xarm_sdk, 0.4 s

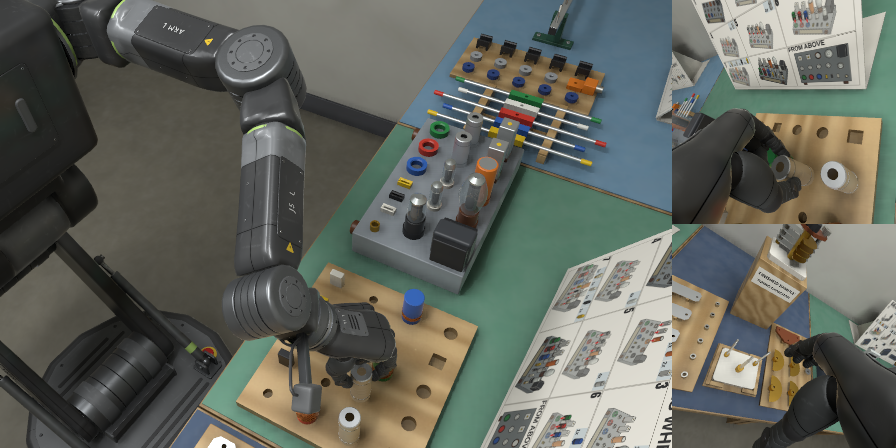R 444 -353 247, 0 0 -100, 98 -19 0, 96, tips 15 -12 123, 21 106 124, 4 106 125, -13 107 122, -28 104 102. L 608 54 74, 0 0 -100, -68 -73 0, 12, tips 15 -27 124, 15 -64 125, 7 -45 62, -11 -43 56, -22 -42 51. Base. Camera 773 -259 807, -35 54 -77, 84 54 -1
right.set_servo_cartesian([443.6, -353.4, 246.8, -179.9, -0.2, 78.8])
right.set_gripper_position(850)
right.move_thumb(14.9, -12.0, 123.1)
right.move_index(21.1, 105.6, 124.2)
right.move_middle(3.9, 106.2, 125.3)
right.move_ring(-12.6, 106.7, 121.6)
right.move_little(-28.2, 104.4, 102.2)
left.set_servo_cartesian([607.5, 54.2, 74.4, -179.9, 0.0, -42.9])
left.set_gripper_position(110)
left.move_thumb(15.2, -26.8, 124.0)
left.move_index(15.1, -63.8, 125.5)
left.move_middle(6.6, -44.7, 62.4)
left.move_ring(-10.5, -43.3, 55.6)
left.move_little(-21.8, -41.6, 50.9)
base.move(0.0, 0.0, 0.0)

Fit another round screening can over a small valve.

right.set_servo_cartesian([443.6, -353.5, 247.2, -180.0, -0.1, 78.8])
left.set_servo_cartesian([608.0, 53.5, 123.0, -179.9, 0.1, -42.8])
left.set_gripper_position(0)
left.move_thumb(15.6, -36.5, 121.5)
left.move_index(16.3, -53.5, 122.2)
left.move_middle(6.6, -44.8, 62.4)
left.move_ring(-10.8, -43.7, 55.3)
left.move_little(-21.2, -41.3, 51.6)
